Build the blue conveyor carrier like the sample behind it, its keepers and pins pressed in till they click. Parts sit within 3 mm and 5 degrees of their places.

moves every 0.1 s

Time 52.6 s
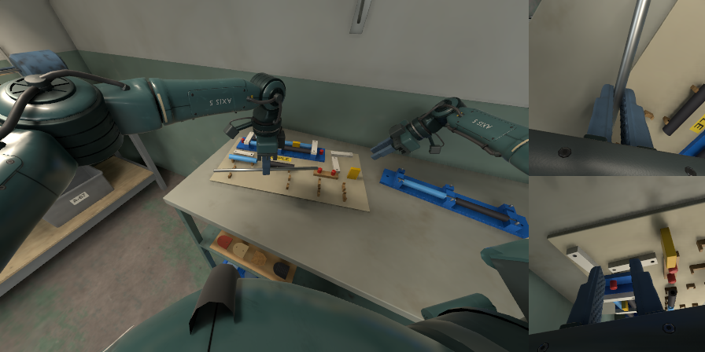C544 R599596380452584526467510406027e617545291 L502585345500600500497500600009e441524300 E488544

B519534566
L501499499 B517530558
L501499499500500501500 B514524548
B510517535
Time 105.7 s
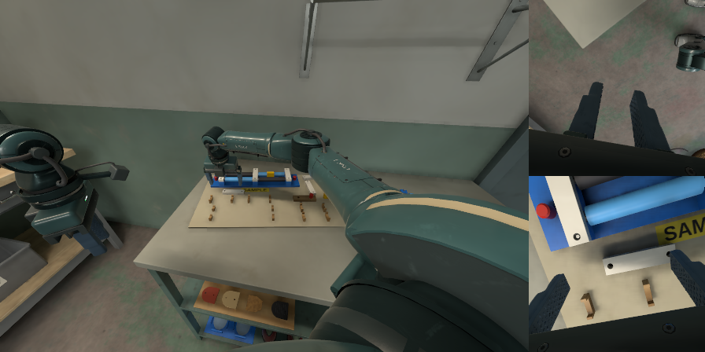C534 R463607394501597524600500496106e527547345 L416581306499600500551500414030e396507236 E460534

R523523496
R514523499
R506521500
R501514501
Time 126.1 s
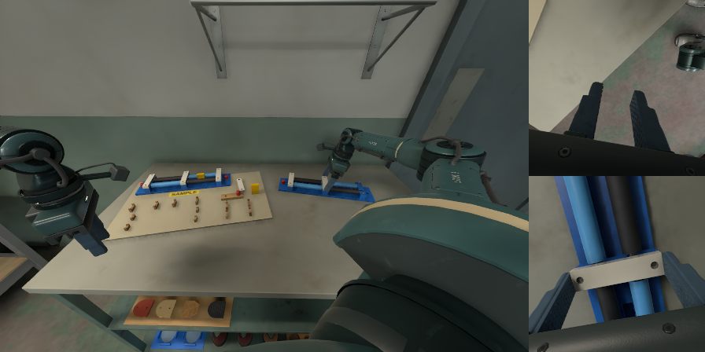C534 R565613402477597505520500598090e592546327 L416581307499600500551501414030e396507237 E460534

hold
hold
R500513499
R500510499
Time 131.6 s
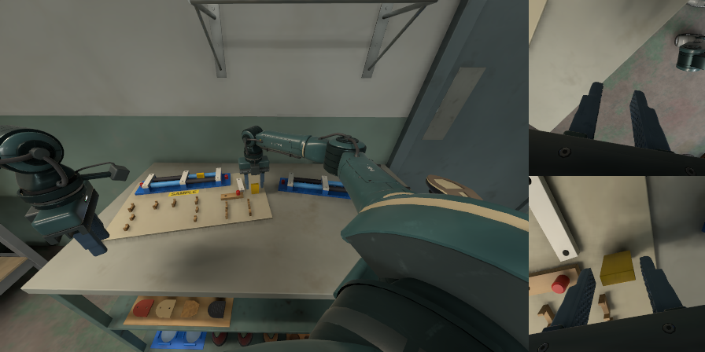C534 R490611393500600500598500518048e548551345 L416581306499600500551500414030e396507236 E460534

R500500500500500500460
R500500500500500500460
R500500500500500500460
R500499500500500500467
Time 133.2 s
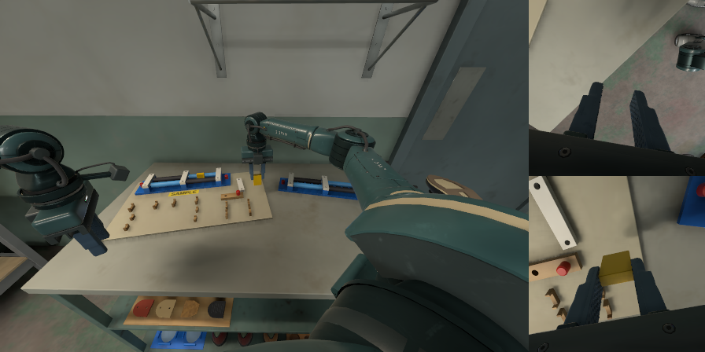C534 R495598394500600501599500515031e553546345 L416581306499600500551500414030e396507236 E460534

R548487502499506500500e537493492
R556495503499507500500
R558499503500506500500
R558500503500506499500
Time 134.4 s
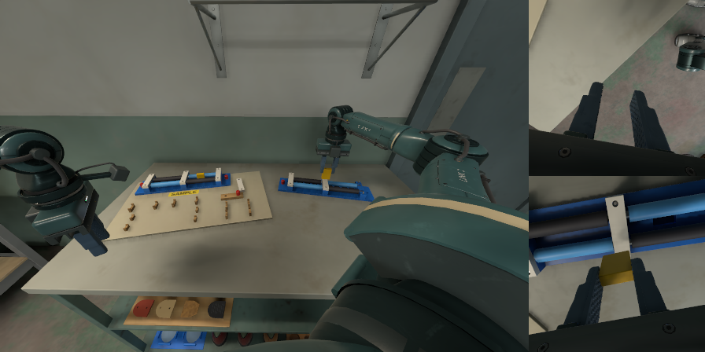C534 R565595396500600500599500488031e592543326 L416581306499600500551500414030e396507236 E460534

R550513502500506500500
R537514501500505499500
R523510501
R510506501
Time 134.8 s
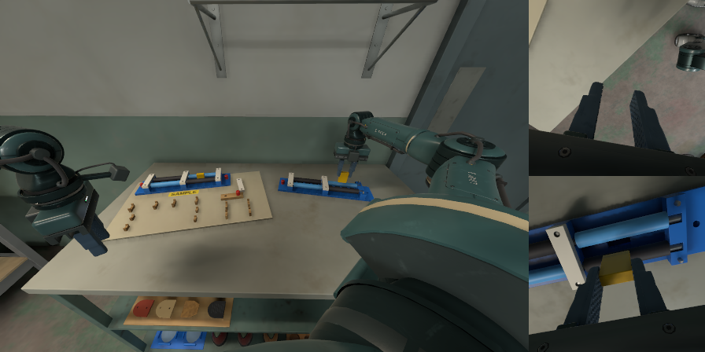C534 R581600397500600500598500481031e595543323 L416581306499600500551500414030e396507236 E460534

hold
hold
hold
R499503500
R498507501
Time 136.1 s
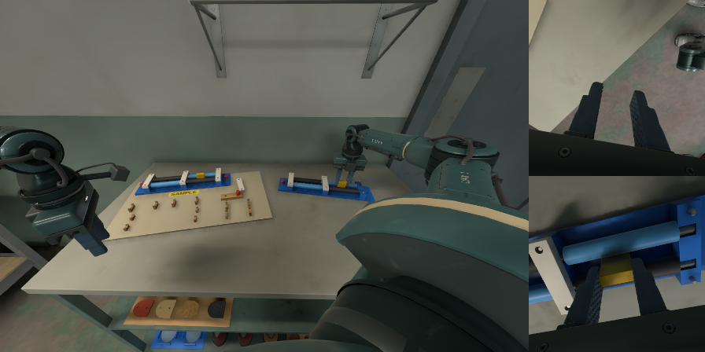C534 R581611397500600501598500481031e594544324 L416581306499600500551500414030e396507236 E460534

R500508500
R500510500
hold
hold
R500507500
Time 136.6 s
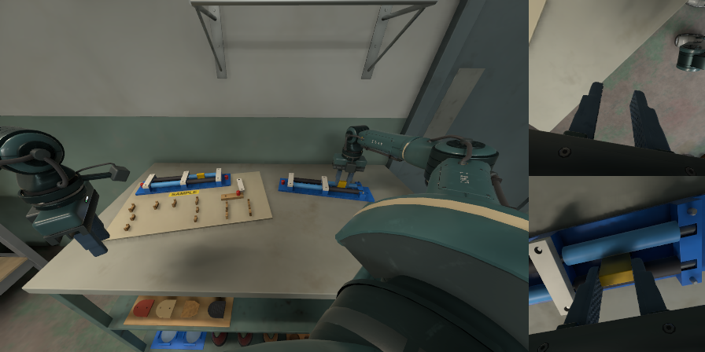C534 R581611398500600501598500481031e594544324 L416581307499600500551500414030e396507237 E460534

R500503500
R500496500
R500488500
R500481500
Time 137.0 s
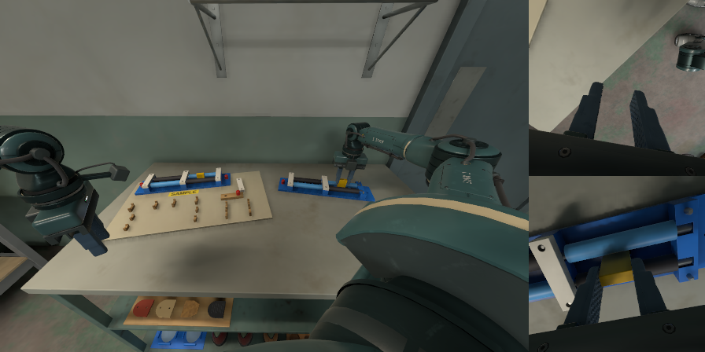C534 R581608397500600501598500481031e595544323 L416581306499600500551500414030e396507236 E460534

R501479500
R502482499499500500500
R502485499
R501491499
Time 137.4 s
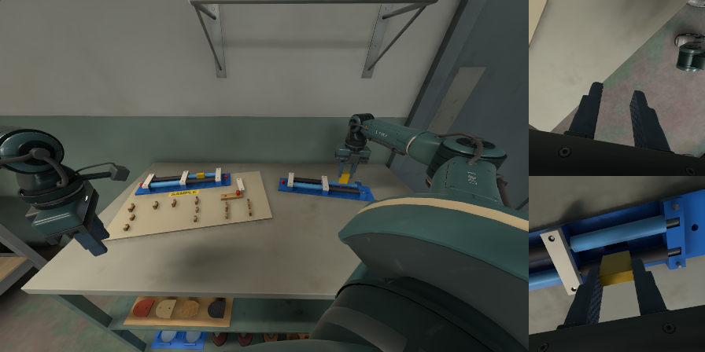C534 R582601397500600500598500481031e595543323 L416581306499600500551500414030e396507236 E460534

R501497500
hold
hold
R499503501
R499507501
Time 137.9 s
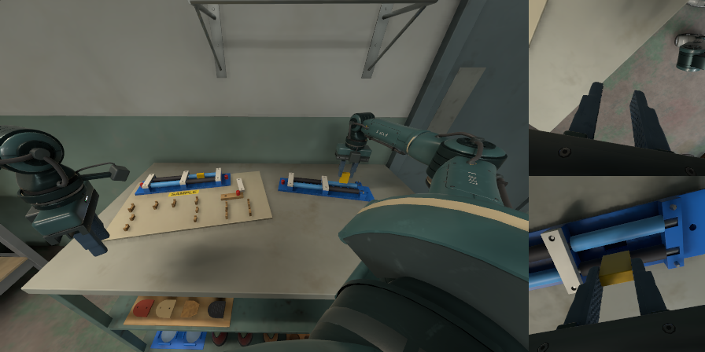C534 R582601397500600500598500481031e595543323 L416581306499600500551500414030e396507236 E460534

R499511501
R499513501501500500500
R499514501
R499513500
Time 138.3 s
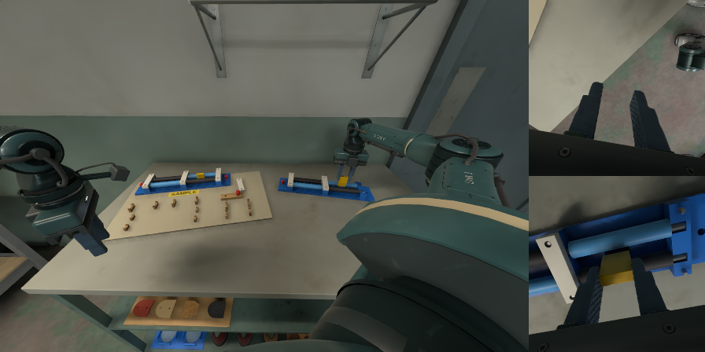C534 R581606398500600501598500481031e595543323 L416581306499600500551500414030e396507236 E460534

R500512500
R500511500
R500511500
R500510500
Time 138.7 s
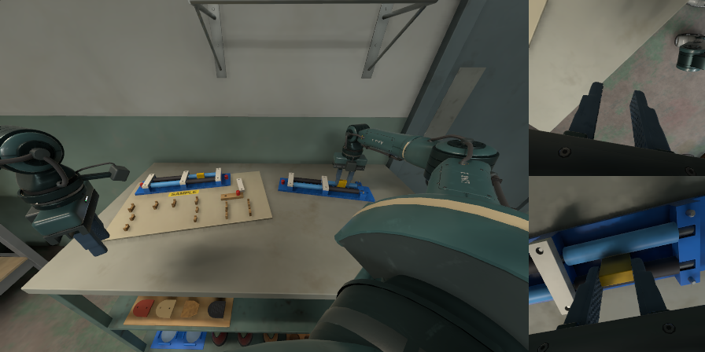C534 R581611398500600501598500481031e594544324 L416581306499600500551500414030e396507236 E460534

R500507500
R500504500
R500502500
hold
R500501500
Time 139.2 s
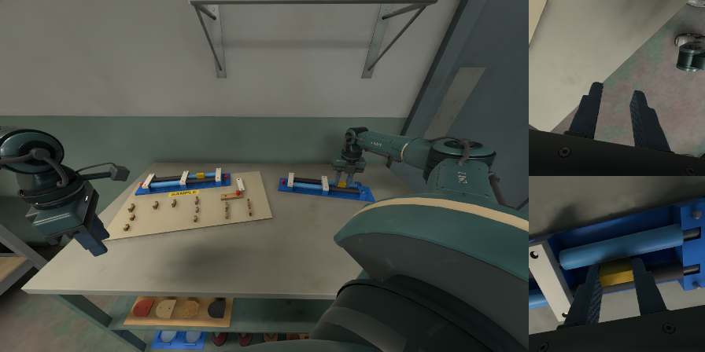C534 R581613398500600501598500481031e594544324 L416581306499600500551500414030e396507236 E460534

hold
R500501500500500500511
hold
hold
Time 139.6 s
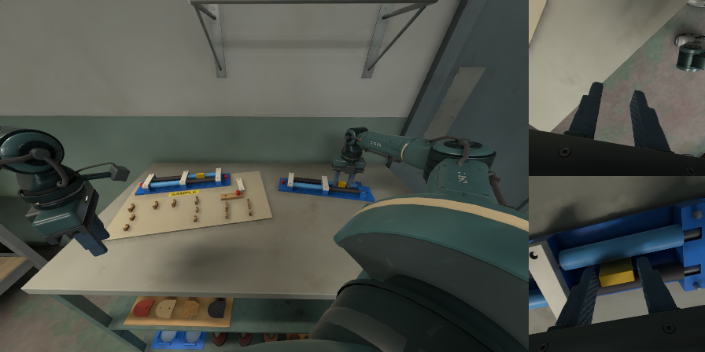C534 R581613398500600501598500481042e594544324 L416581306499600500551500414030e396507236 E460534

hold
R500498500
R500492500
R497484500500499500496
R487478501501498499500
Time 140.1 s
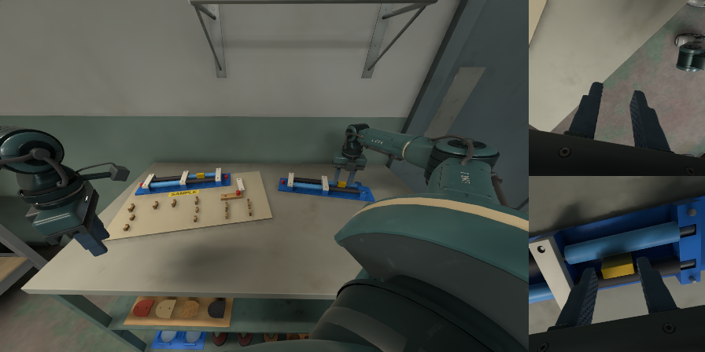C534 R580609398500600501598500482038e594544324 L416581306499600500551500414030e396507236 E460534

R473478503501497499500
R458486504502495500500
R447495505503494500500
R442500505503493500500e483501516
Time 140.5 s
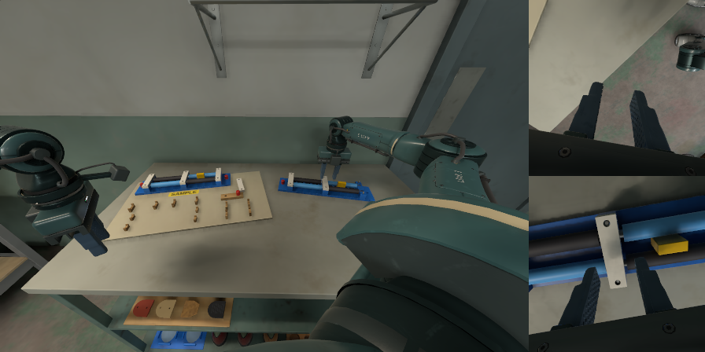C534 R562604400501600505599499489038e591544327 L416581306499600500551500414030e396507236 E460534

R440501505503493500500e479501518
R440500505503493500500e476502518
R441501505503493500500e474502518
R441501505503493501500
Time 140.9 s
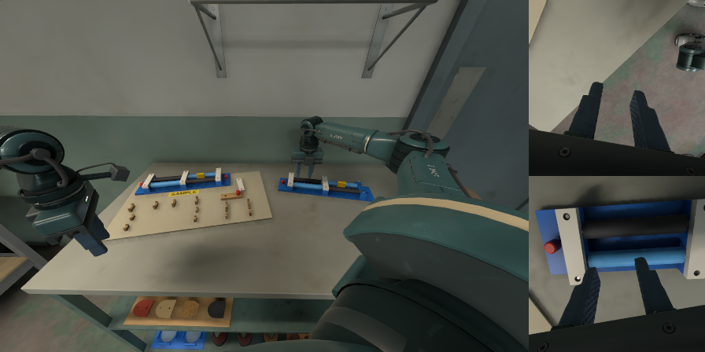C534 R538604402501600509600499499038e581545334 L416581306499600500551500414030e396507236 E460534

R441500506503493501500
R441500506503493500500
R441501505503493500500
R441501505503493501500
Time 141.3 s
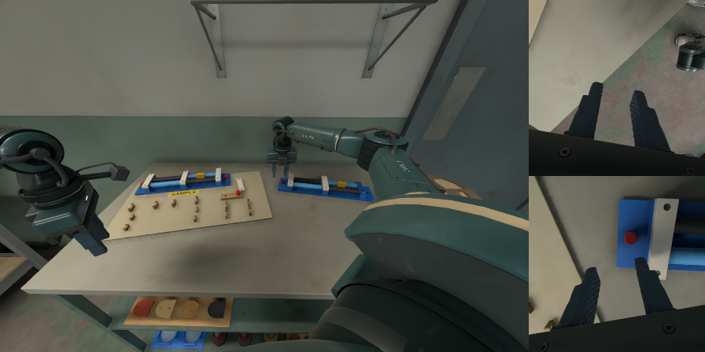C534 R513604404499599513600499510038e567546341 L416581306499600500551500414030e396507236 E460534

R441501505503493501500
R441501505503493501500
R441500505503492501500
R442500505503493501500
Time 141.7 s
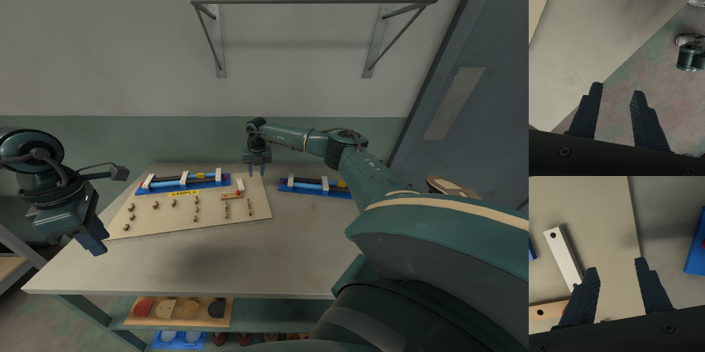C534 R489604407497599517598500520038e548547346 L416581306499600500551500414030e396507236 E460534

R445501505503494501500
R458501504503495501500
R472500503502496501500
R487500501
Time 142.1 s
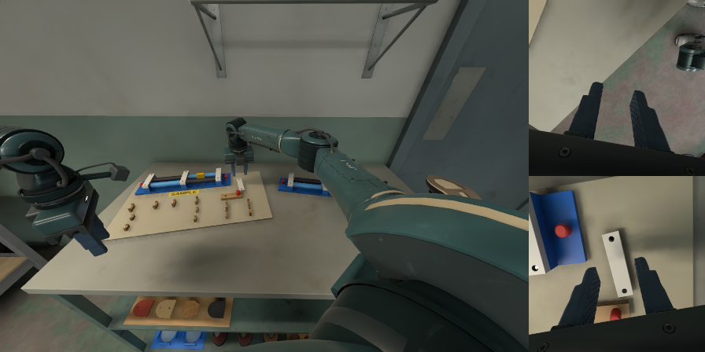C534 R473604408495598520596500526038e531548345 L416581306499600500551500414030e396507236 E460534

hold
hold
hold
hold
R501505499
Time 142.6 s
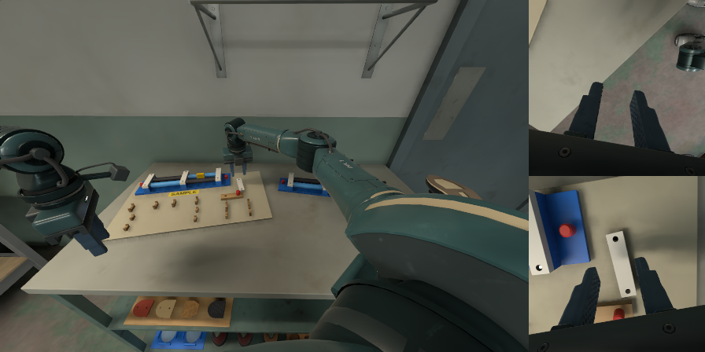C534 R472604408494598520596500526038e530548345 L416581306499600500551500414030e396507236 E460534

R502510498
R503518496
R503524495501499500500
R502526496
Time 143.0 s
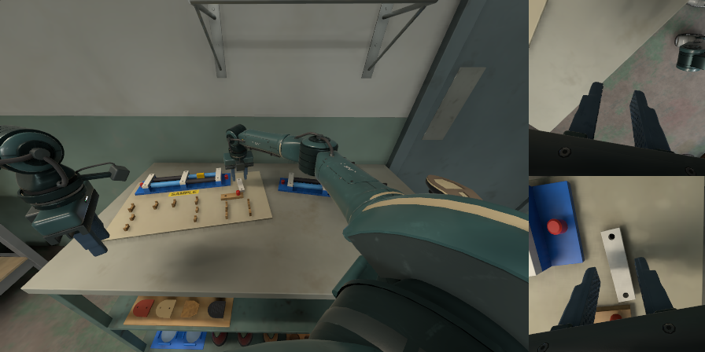C534 R473611407494598520596500527038e532551345 L416581306499600500551500414030e396507236 E460534

R501522498
R500515499
R500509500
R500504500
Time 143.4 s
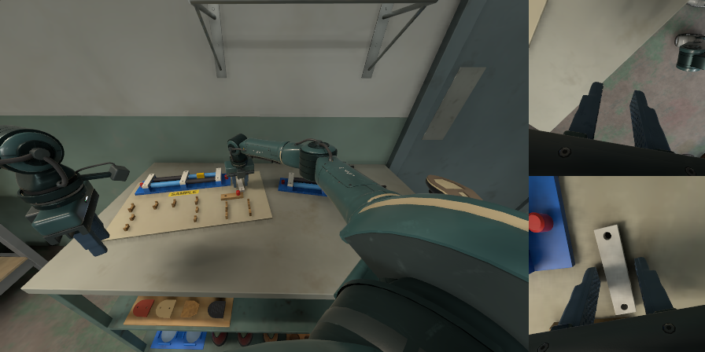C534 R474617406494598521596500527038e532554345 L416581306499600500551500414030e396507236 E460534

hold
R500501500500500500462
hold
hold
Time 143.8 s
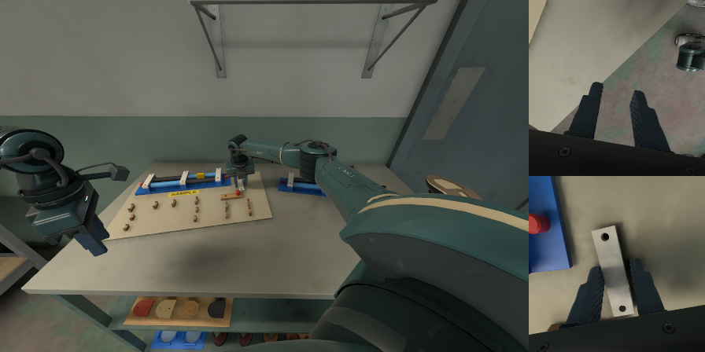C534 R474618406495598521596500527024e532554345 L416581307499600500551500414030e396507236 E460534

hold
hold
hold
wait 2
R499497500
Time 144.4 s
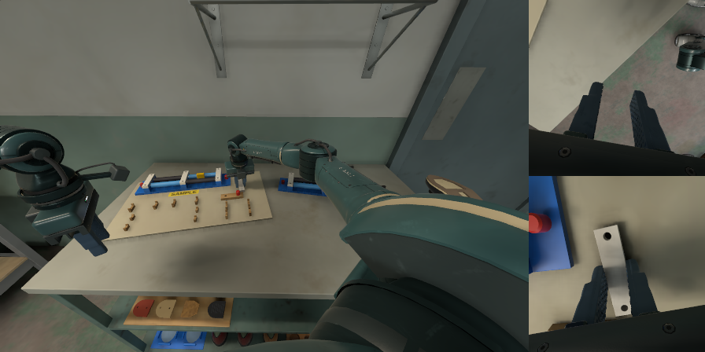C534 R474618406494598521596500527021e532554345 L416581306499600500551500414030e396507236 E460534

R499491500
R501482500
R504475500500501500500
R514470500500503500500
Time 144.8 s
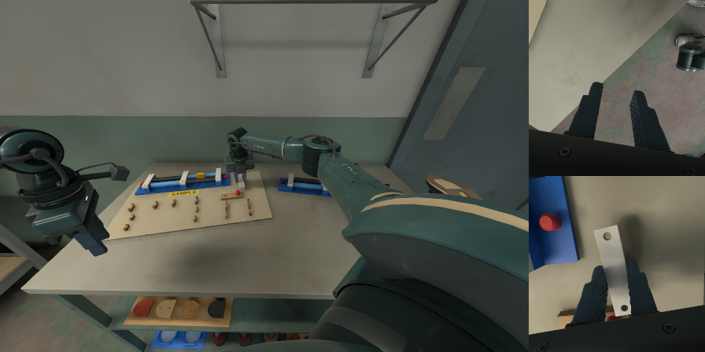C534 R474610406494598521596500527021e534551345 L416581306499600500551500414030e396507236 E460534

R526471499500504500500
R541480498500505500500
R552491497499506500500
R558497497499506500500
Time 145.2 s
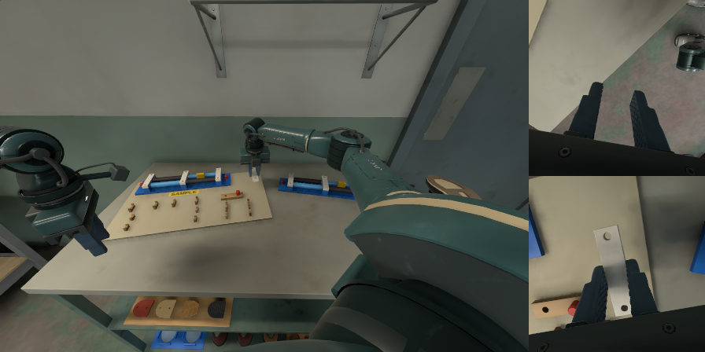C534 R492603405496598521598500519021e550547345 L416581306499600500551500414030e396507236 E460534

R559499497499506500500
R559499497500507499500e547493487
R559500497500507499500
R559499497500506500500
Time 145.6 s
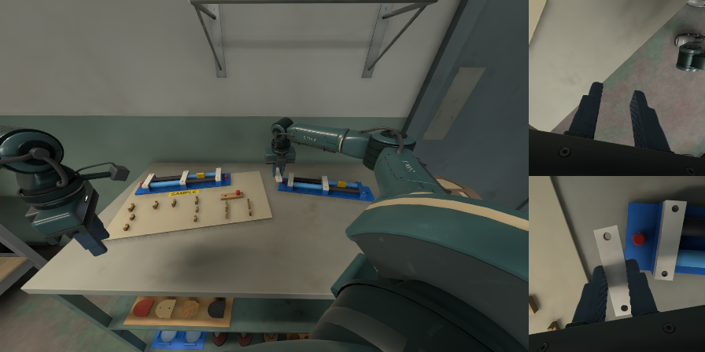C534 R517603403498598521600500510021e570545340 L416581306499600500551500414030e396507236 E460534

R559500497500506500500
R559500497500506500500
R559500496500506500500
R559499496499506500500
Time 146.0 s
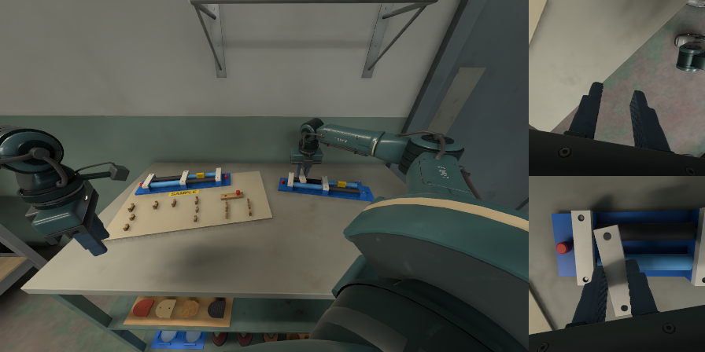C534 R542603402499598521600500501021e586544331 L416581306499600500551500414030e396507236 E460534

R559499497499506499500
R559499498500507499500
R559500497500507500500
R559500496500506500500
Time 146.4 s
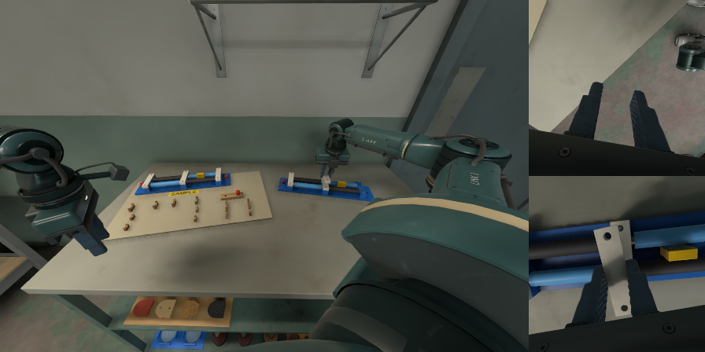C534 R566603400501598520600500492021e596543322 L416581306499600500551500414030e396507236 E460534

R559500497500506499500
R558502497500506499500
R555504497500506500500
R542505497500505500500
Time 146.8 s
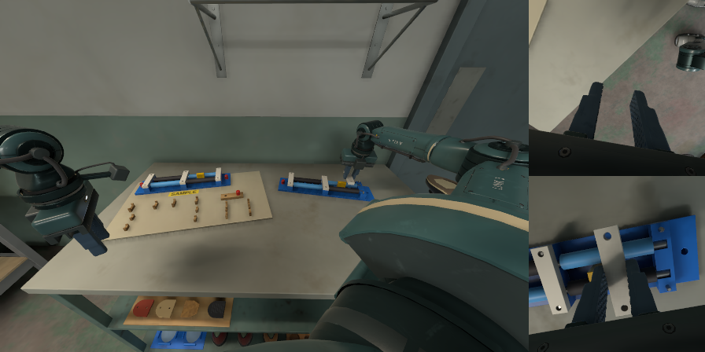C534 R589604399503598520599500483021e602541315 L416581306499600500551500414030e396507236 E460534

R528504499
R513503500500501499500
hold
R500500500
hold
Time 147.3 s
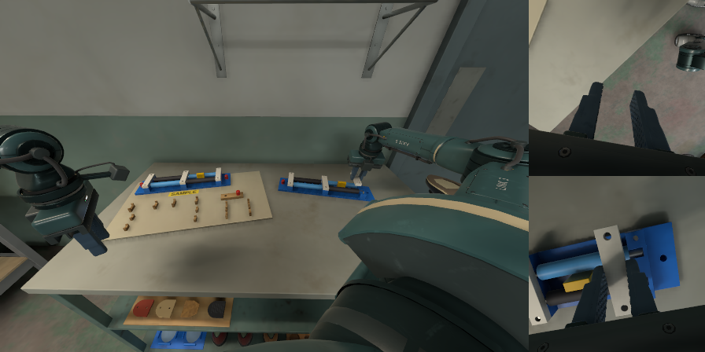C534 R594605399504598520598499482021e603541314 L416581306499600500551500414030e396507236 E460534

hold
R503501498
R506503495500500501500
R511507492
R514509491499500501500
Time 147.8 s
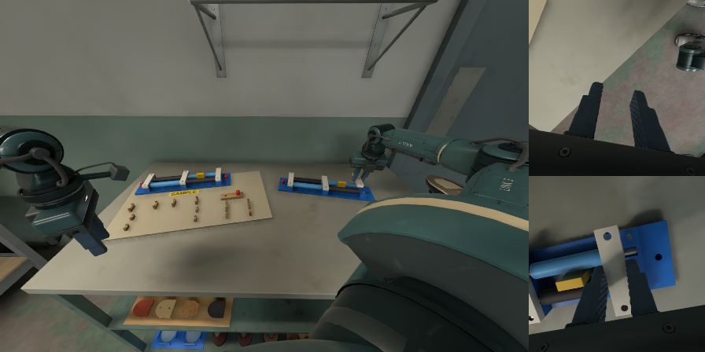C534 R597607397503598520598500482021e604540312 L416581306499600500551500414030e396507236 E460534

R512509492
R507509496e502503498
R502510498
R501511500
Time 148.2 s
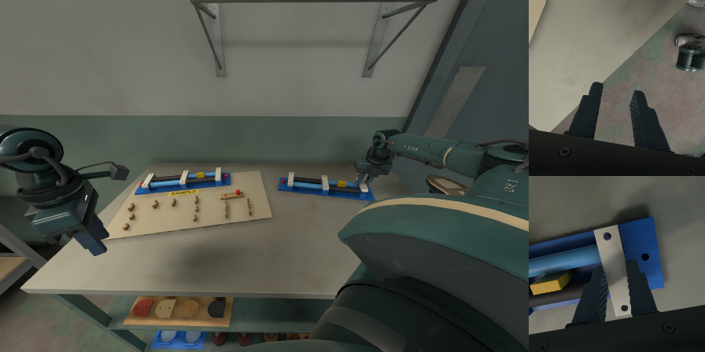C534 R600610395503598519598501482021e605540310 L416580306499600500551500414030e396507236 E460534

R500513500
R499514500
R499516500
R500517500
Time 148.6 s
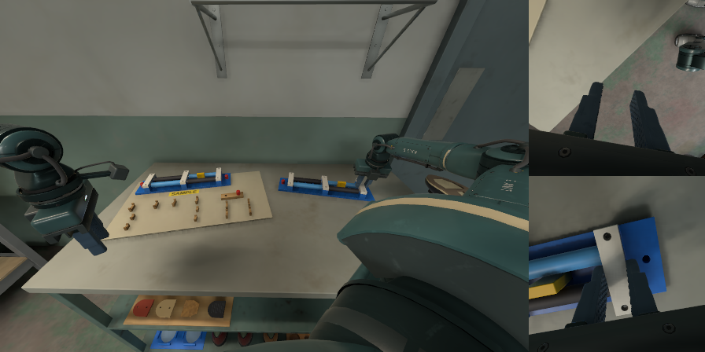C534 R601612396503598522598501481021e605540311 L416580307499600500551501414030e397507237 E460534

R500517500
hold
R499514500
R499512500
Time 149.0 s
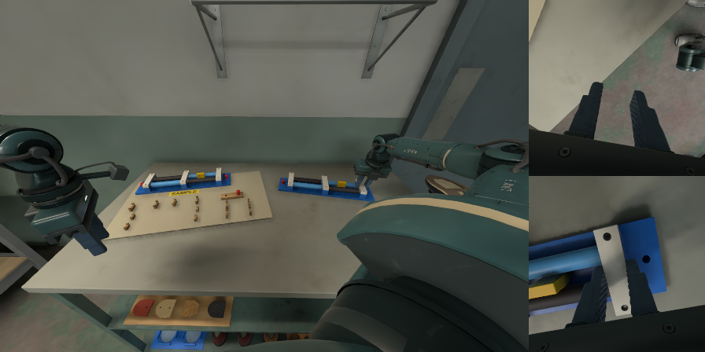C534 R601612395503598522598501481021e605540311 L416580307499600500551500414030e397507237 E460534

R499507500
R500502500
R500499500
R499498500
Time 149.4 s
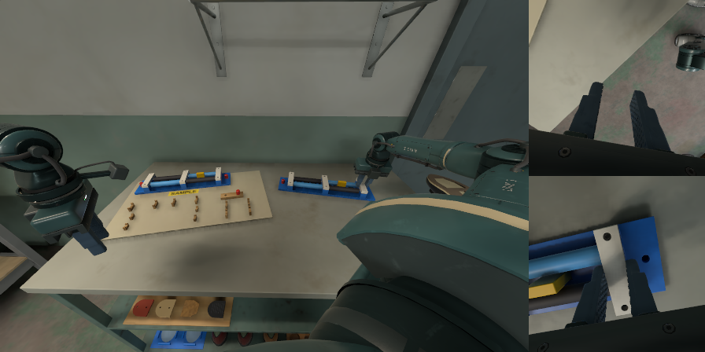C534 R600612394503598519598501482021e605540310 L416580306499600500551500414030e396507236 E460534

R499497500
hold
hold
hold
R500503500
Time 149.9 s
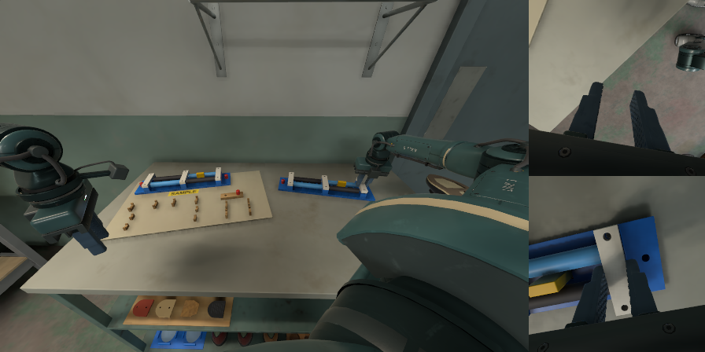C534 R600611394503598519598500482021e605540311 L416580306499600500551500414030e396507236 E460534

R500506500
R500511500
R500515500
R500518500
